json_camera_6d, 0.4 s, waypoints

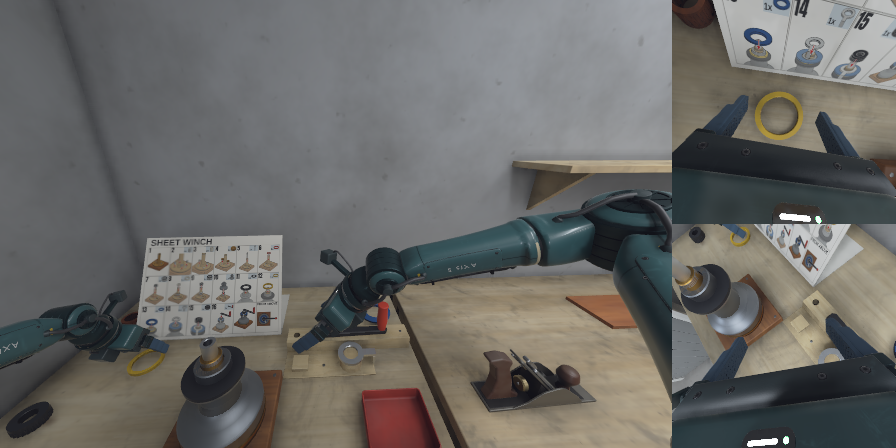R -44 209 470, -60 63 49, 39 -30 87, 110. L -498 321 581, 3 65 76, 100 0 -4, 95. Base. Head -18 19. Camera 542, 0 -94 -33
{"right": {"position": [-0.044, 0.209, 0.470], "rotation": [-0.700, -0.711, 0.064, 0.388, -0.304, 0.870], "gripper": 0.110}, "left": {"position": [-0.498, 0.321, 0.581], "rotation": [0.022, -0.760, 0.649, 0.999, -0.004, -0.039], "gripper": 0.095}, "base": [0.000, 0.000, 0.000], "head": [-0.306, 0.340]}

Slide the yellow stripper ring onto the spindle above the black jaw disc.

{"right": {"position": [-0.044, 0.209, 0.470], "rotation": [-0.700, -0.711, 0.063, 0.388, -0.304, 0.870], "gripper": 0.110}, "left": {"position": [-0.501, 0.350, 0.588], "rotation": [0.022, -0.760, 0.650, 0.999, -0.004, -0.039], "gripper": 0.095}, "base": [0.000, 0.000, 0.000], "head": [-0.306, 0.340]}
